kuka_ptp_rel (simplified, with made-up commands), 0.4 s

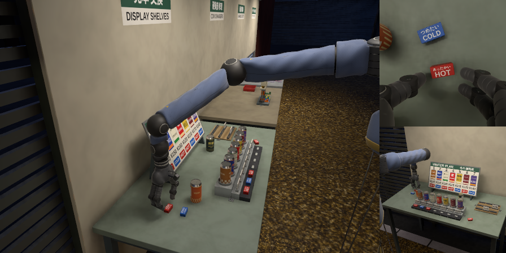R joints 79 46 -103 65 -69 4 80, 854 -509 50, -5 4 -100, 86 52 -2, 56, tips 0 -40 177, 15 38 178, -15 38 178. Torso joints 906. Base. Camera 1082 433 797, -32 -87 -38, -94 35 -1

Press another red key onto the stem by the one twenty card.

PTP_REL {A1 -0.02, A2 0.09, A3 0.02, A4 0.07, A5 0.00, A6 -0.02, A7 -0.03}
GRIP(55.9)
